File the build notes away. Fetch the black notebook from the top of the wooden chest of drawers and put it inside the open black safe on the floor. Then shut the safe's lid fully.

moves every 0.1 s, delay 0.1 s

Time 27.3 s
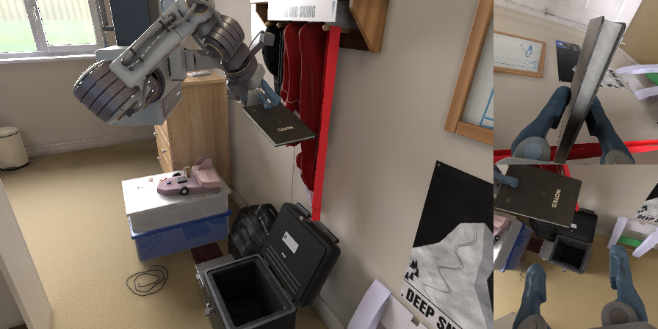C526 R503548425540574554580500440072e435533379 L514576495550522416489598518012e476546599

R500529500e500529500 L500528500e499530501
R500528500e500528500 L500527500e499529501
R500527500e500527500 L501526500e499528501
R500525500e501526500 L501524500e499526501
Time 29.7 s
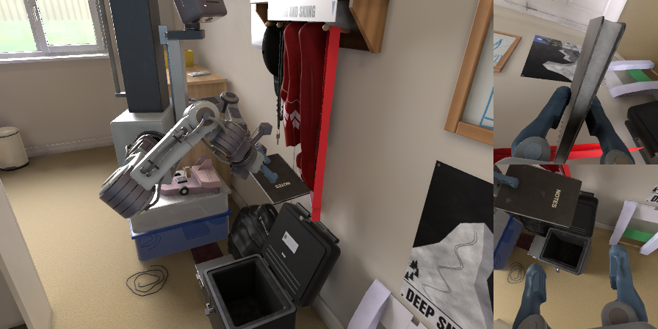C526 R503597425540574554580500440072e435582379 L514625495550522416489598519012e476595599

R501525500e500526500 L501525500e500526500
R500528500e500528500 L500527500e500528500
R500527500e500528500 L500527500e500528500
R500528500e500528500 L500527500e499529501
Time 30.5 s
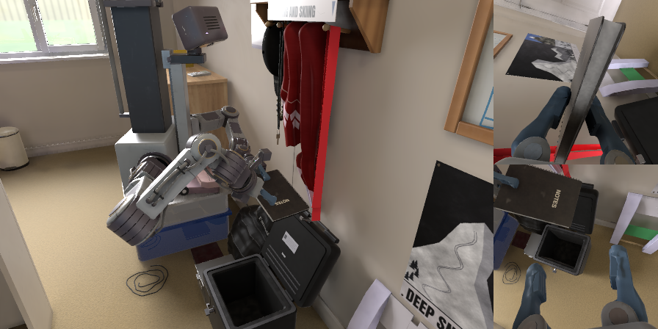C526 R503614425540574554580500440072e435599379 L514642495550522416489598519012e476612599

R500511500e501513501 L500511500e499514501
Le501510500
hold
hold
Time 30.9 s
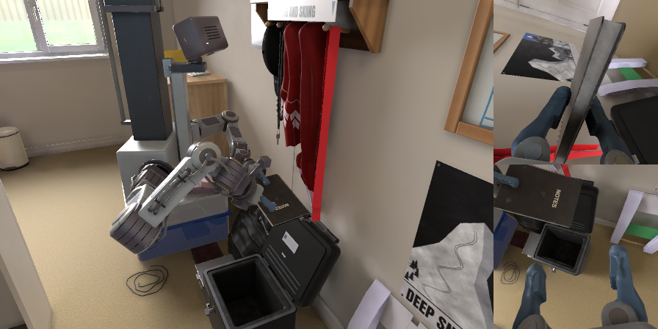C526 R503618425540574554580500441072e436604379 L513646495550522416489598518012e475617599

hold
hold
R501503500 L500501500
R501508500e500508500 L500507500e500507500
R500516500e500516500 L500515500e500515500
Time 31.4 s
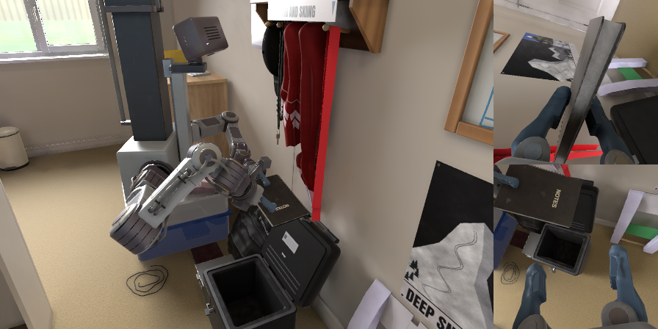C526 R503619425540574554580500441072e436604379 L514647495550521416489598518012e475617599

R500521500e501522500 L500521500e500522500
R500520500e501521500 L500520500e499522501
R500514500 L500513500e501516501
Le501509501
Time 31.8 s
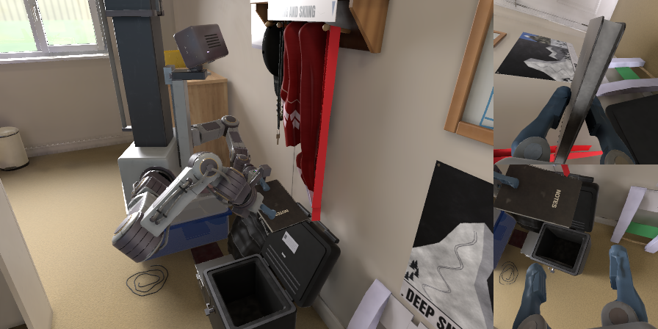C526 R503625425540574554580500440072e436609379 L513653495550522416489598519012e475623599

hold
hold
hold
L498508502502500501500
L494518504505501503500
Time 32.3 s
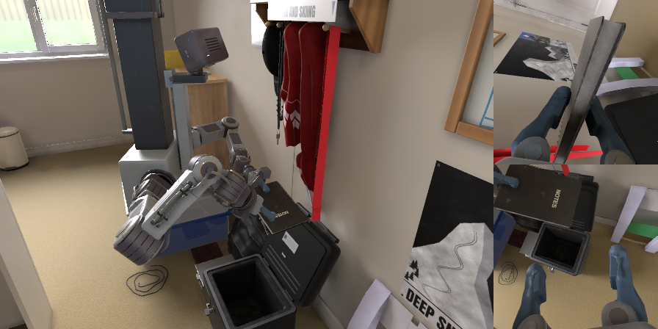C526 R503626425540574554580500440072e436611379 L513654495550522416489598518012e475624599

L488534507511502506500
L482548510516503508500
L479559512520503510500
L476564513521504511500e505504495
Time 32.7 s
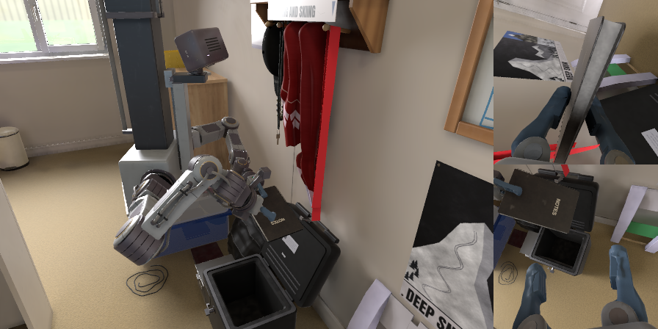C526 R503626425540574554580500440072e436611379 L511662497547533418484595529012e475624599

L476565514522504512500e508505490
L475566515522504512500e510507487
Re500499500 L475565515522504511500e514508483
L475566515522503511500e516509479
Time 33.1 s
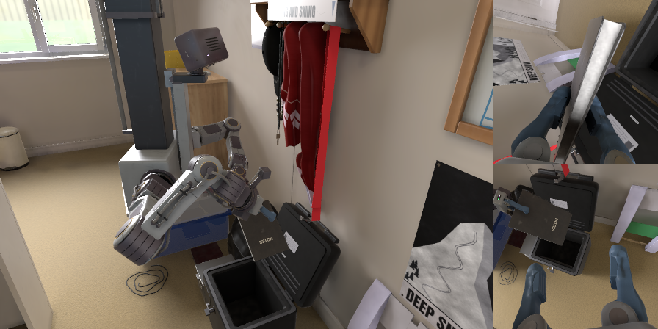C526 R503626425540574554580500440072e436611379 L503683501538557427475582551012e478625596

L475565516523503511500e518510475
L475565516523504512500e518514470
L475565516522504512500e518516467
L476566515521504511500e516522465
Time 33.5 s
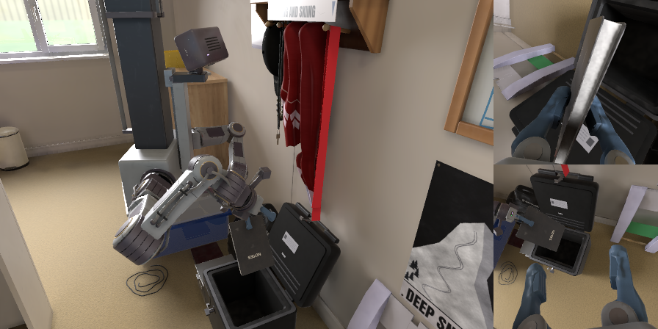C526 R503626425540574554580500440072e436611379 L495704506528578443469563571012e483629589

L479568513518503509500e512530464
L483570511515502507500e507536467
L489572507510501505500e500543472
L493573505e494547476
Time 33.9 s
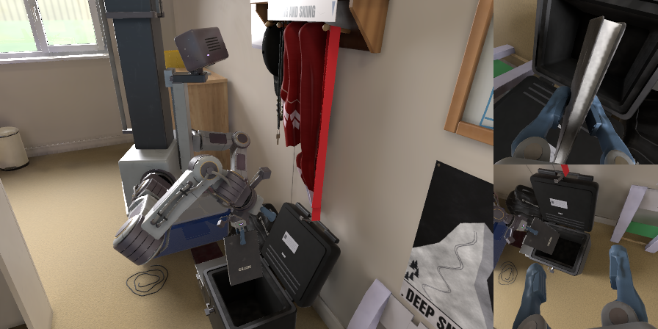C526 R503626425540574554580500440072e436611379 L489726510517590461466543584012e488637577

L497573502e488550478
L498573502
L499573501
L499573501
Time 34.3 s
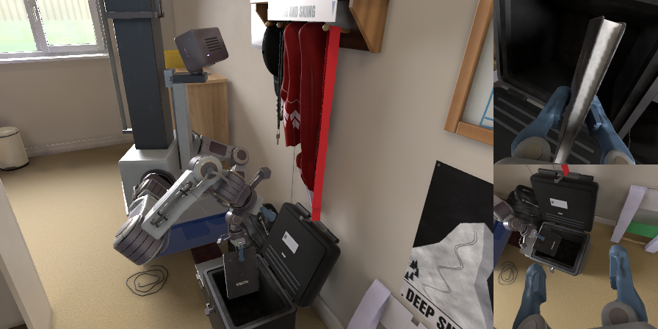C526 R503626425540574554580500440072e436611379 L487750511514593465465538586012e485653569

L500571501
L500567501
L500554501
L500540501
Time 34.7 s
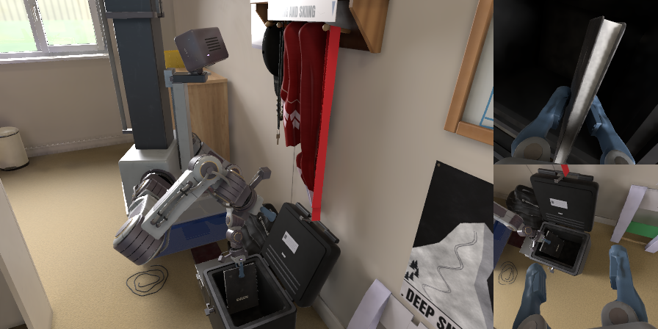C526 R503626425540574554580500440072e436611379 L487774511514593465465538586012e475669559

L500526501
L501518501500500500520
hold
hold
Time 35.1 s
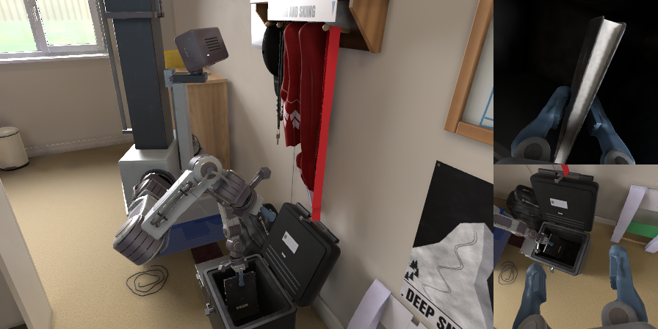C526 R503626425540574554580500440072e436611379 L487785511514593465465538586012e465678550

hold
hold
hold
hold
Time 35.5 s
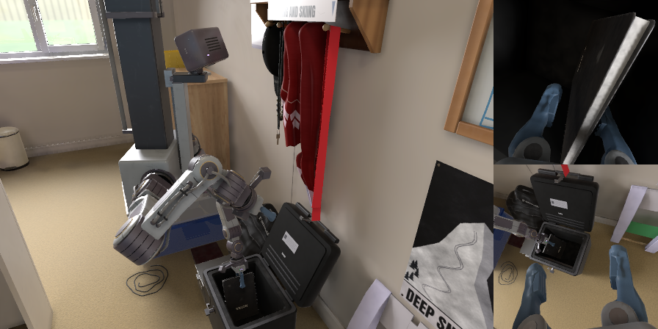C526 R503626425540574554580500440072e436611379 L487786511514593465465538586032e464679549

hold
R502502502499499500500 L499495501
R504505505498497500500 L498489504
R509512512497495499500 L497479508
R513518518495492499495e510492504 L498469512501500500497
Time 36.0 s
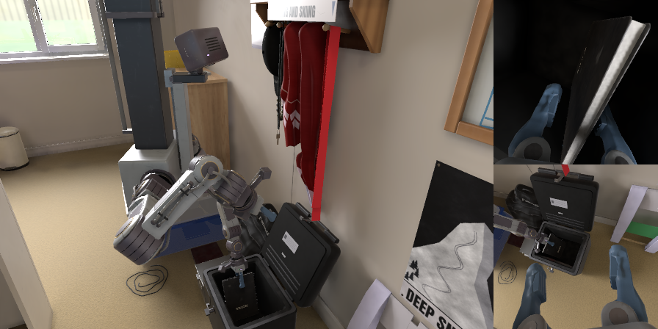C526 R504626425539575554581500441072e436611379 L487785511514593465465538586032e466678551

R517524524494489498500e514489506 L503458516501500499500
R519528528493487498493 L510450518502500498493e532460541
R521530530492487498500 L520444520504500496500
R522532531492486497495 L527441520505500495494
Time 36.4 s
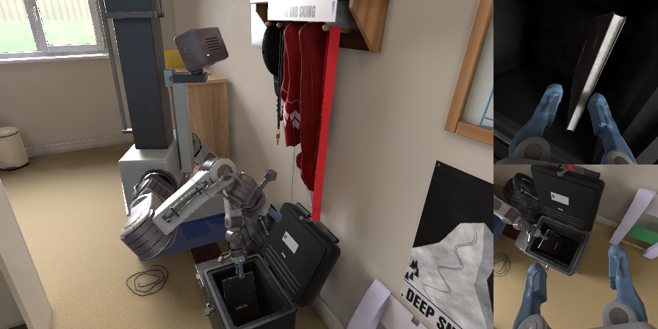C526 R508633432535577553587495450067e441608381 L487773516515593466465537586027e476668562

R522532531492486497500 L532439521506500494500
R522532531492486497500 L534439521506499494496
R522532531491486498500 L535439522506499493500
R521532532491486498496 L535439522506499493496
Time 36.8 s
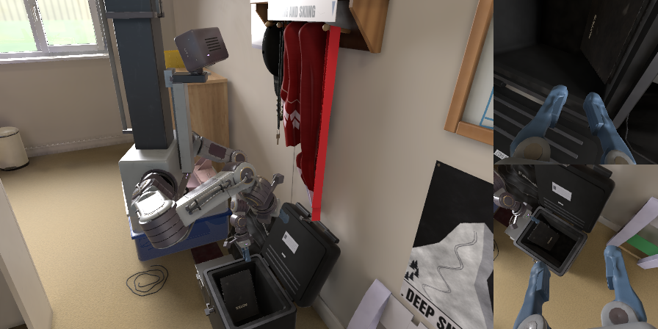C526 R516643441529581551593489464062e450605385 L496755522521594472467534588018e484652572

R522532532491486498500 L536438522507499493500e506451522
R522532532492486497497 L536438522507499494496
R522532531492486497500 L536438522507499494500
R522532531492486497500 L536439522507499494500
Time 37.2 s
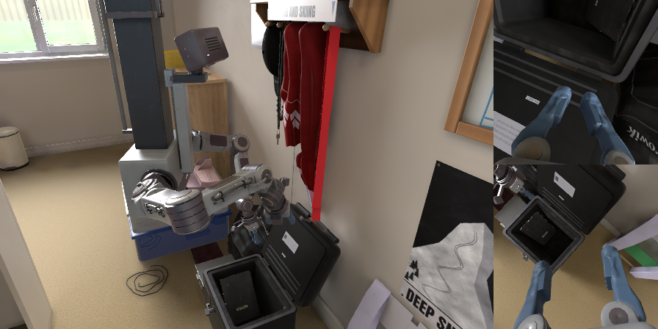C526 R523653451523586546597485480055e462602393 L507735529528593478469530590010e487637579

R522532531492486497500 L535439522507499493500
R522532531491486497495 L536439522507499493491
R522532532491486497500 L539442524507499493500
R522532532491486497497 L544446525506499494500
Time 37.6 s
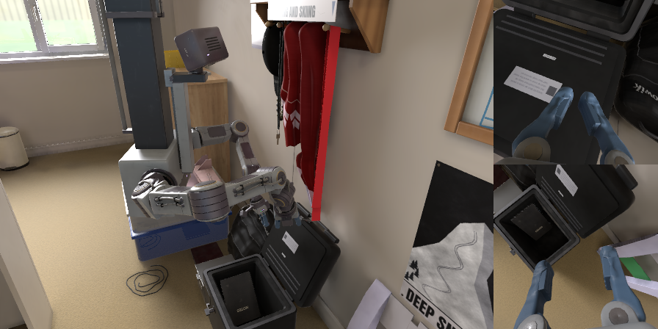C526 R530663460518589542598482497051e473602404 L518716536535592485470526592005e486622584

R523532532492486497500 L552457526506499494500
R523532531492486497500 L559467527505499495500e499486497
R523531531492486497500 L563480527505499495500e505498490
R522530530491486498496 L566487526504499495500
